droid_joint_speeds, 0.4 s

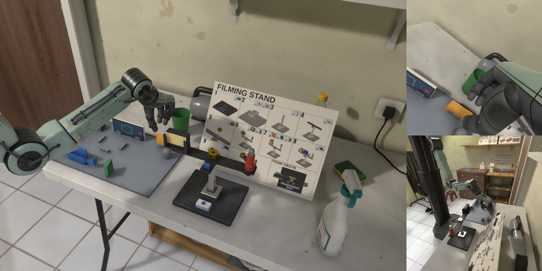R joints 21 23 87 16 -75 -25, 694 -155 136, 1 0 -100, 100 9 1, 30, tips 19 31 148, 31 81 150, 8 80 150, -13 48 80. Torso joints 673. Camera -86 -783 862, 68 39 -62, 51 -86 2

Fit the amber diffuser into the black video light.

[-0.05, 0.13, -0.54, 0.01, 0.39, -0.07, 0.84, 0.001, 0.019, -0.004, -0.001, -0.012, -0.001, 0.000, -0.012, -0.003, 0.000, 0.001, -0.004, 0.000]
